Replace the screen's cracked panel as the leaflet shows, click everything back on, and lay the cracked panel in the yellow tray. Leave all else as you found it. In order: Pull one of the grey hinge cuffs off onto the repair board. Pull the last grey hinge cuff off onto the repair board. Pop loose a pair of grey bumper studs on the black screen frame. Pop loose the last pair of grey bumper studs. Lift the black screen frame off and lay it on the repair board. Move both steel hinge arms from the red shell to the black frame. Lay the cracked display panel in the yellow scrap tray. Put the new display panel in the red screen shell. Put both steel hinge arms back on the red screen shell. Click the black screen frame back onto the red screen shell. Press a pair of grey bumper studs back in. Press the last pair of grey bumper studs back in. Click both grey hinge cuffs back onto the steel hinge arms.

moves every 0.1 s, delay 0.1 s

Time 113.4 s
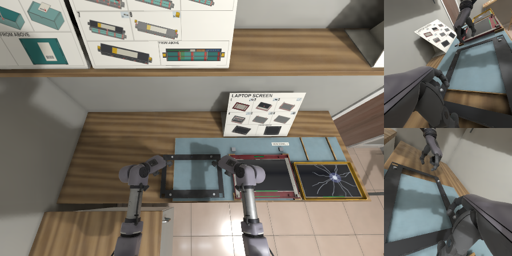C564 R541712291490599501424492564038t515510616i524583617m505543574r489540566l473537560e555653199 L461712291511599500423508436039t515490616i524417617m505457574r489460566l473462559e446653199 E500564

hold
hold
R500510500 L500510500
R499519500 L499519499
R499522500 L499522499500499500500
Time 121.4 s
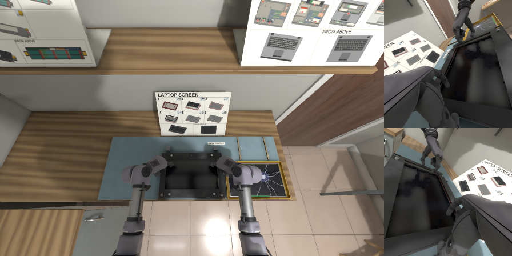C564 R539716291490600500423492564038t516510616i524583617m505543574r489540566l473537560e553653200 L462716291510599501423508437039t516491616i524417617m505457574r489460566l473462559e447653200 E500564

L503502501
R497501500 L503501501
R497502500 L503501501
R497502500 L504502500
R497501500t504506499 Lt504494499
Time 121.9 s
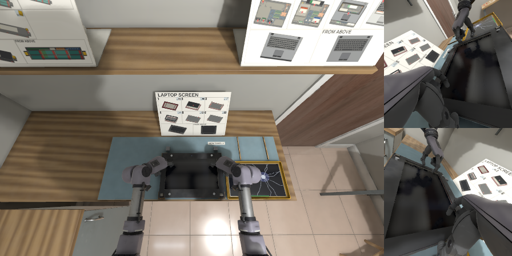C564 R539717291490600501423492564038t515510616i524583617m505543574r489540566l473537560e553653200 L462717291510599501423508437038t516490616i524417617m505457574r489460566l473462559e447653201 E500564

R497501500 L503501500
R495503500 L504502500
R494503500 L506504500
R494505499 L506505500
R495506499 L505506499t504493499
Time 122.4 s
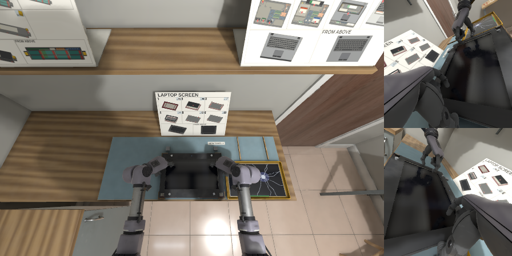C564 R538718291491600501423492564039t515509616i524583617m505543574r489540566l473537560e552653201 L462718291510600501423508437039t515491616i524417617m505457574r489460566l473462559e448653201 E500564

R495508499 L505507499
R495508499 L505508499
Rt505507499
Lt504492500
R495505499 L505505499
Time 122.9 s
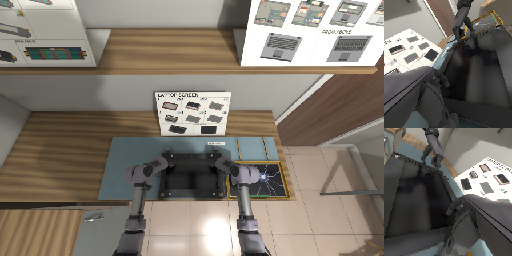C564 R538719291491600500423494564039t515509615i524583617m505543574r489540566l473537560e552653201 L462720291509600500423507437039t515490615i524417617m505457574r489460566l473462559e448653201 E500564

Rt506507500
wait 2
R499503498 L501503499t505492501
R504501498t505508500 L497501499
R508501499 L492501499
R510500499501501501500 L490501499
R508500499t501503501 L493501499t501497501
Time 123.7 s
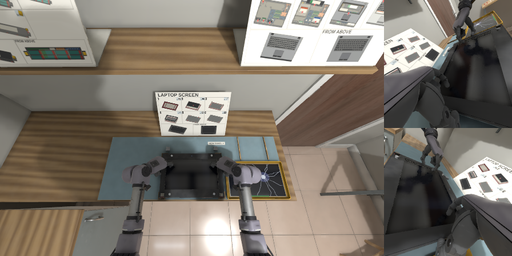C564 R540719291490600500423492564034t518514615i524583617m505543574r489540566l473537560e555653201 L461719291510599500423508437035t518486615i524417617m505457574r489460566l473462559e446653201 E500564

Rt498497501 L497499500t498502501
R500496500t496494501 L499496500t496506500
R500492500t495493500 L499491500t496506500
R501485500t496494500 L500485500
R501481500t499498500 L500481500
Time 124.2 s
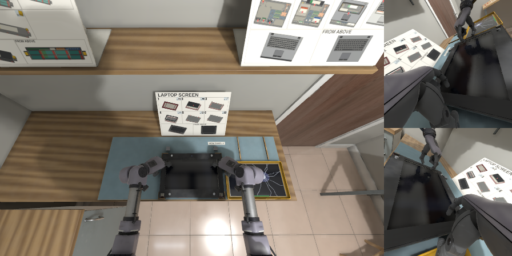C564 R542717291490599501424492564036t516512616i524583617m505543574r489540566l473537560e556653200 L459718291511599501423509436036t516488616i524417617m505457574r489460566l473462559e443653200 E500564

R500486500 L500486500
hold
R500500500
hold
hold
hold
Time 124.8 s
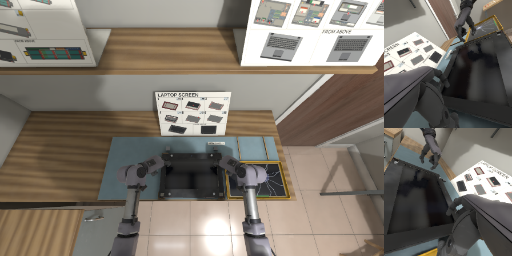C564 R542712291490599501424492564038t515510616i524583617m505543574r489540566l473537560e556653199 L459712291511599501423509436038t515490616i524417617m505457574r489460566l473462559e444653199 E500564

R496497491500497500500t500503495i500497495 L503497492500504501500t500497495i500503495
R493495482500493499500t500505493i500496493 L507494482500507501500t500496493i500505493
R490497474501490499500i500496494 L510497474500510501500t500496493i500505494
R489501473501489499500t500505497i500495497 L510501472501510501500t500495496i500505497
R489503472500489498500t500505499i499495499 L511503472501511501500t500495498i500505499
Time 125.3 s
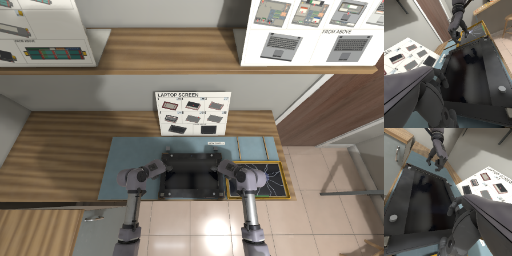C564 R539711283491600501418492556031t515515609i524578610m505543574r489540566l473537560e554652194 L462711284509600500417508445031t515485609i524423610m505457574r489460566l473462559e445652195 E500564

R489503471500489498500 L511503471500511502500t500496500i499505500
R489504471500489499500t500505500i499495500 L511504471500511502500t500495500i499505500
R489504472500489499500t500505500i499495500 L511504471500511501500t500495500i500505500
R488504471500489499500i499495500 L511504471500511501500i500505500
R489503473500490499500i499495500 L510503473500510501500i500505500
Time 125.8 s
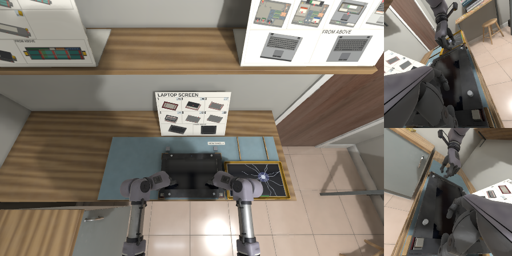C564 R533713268494600500408494538019t515523609i523570610m505543574r489540566l473537560e548650185 L467713268506600500407506463019t515478608i523431609m505457574r489460566l473462559e451650186 E500564

R492503477500494499500t500502500i499495500 L509503478500506501500t500498500i500505500
R493502483i499495500 L507502483t500498500i500505500
R496501491t500503500i500495500 L504501491t500497500i500505500
Rt500503500i500495500 Lt500497500i500505500
R500500501t500504500i500495500 Lt500496500i500505500
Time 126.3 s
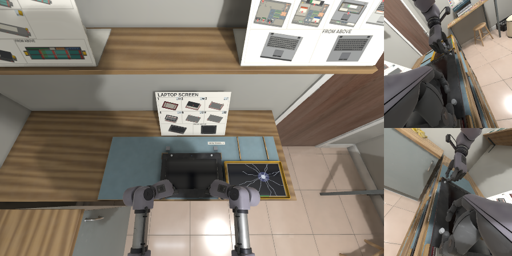C564 R530714259495600500405495532012t515526609i522562610m505543574r489540566l473537560e542647179 L471714259505600500405505469011t516474608i522439610m505457574r489460566l473462559e457647179 E500564

R500501500t500504500i500495500 Lt500496500i500505500
R500503499t500504500i500495500 L500502499t500496500i500505500
R500505500t500504499i500495499 L500505500t500496500i500505500
R500508500t500504499i500495499 L500509500t500496500i500505500
R500510501t500504500i500495500 L500510500t500496500i500504500
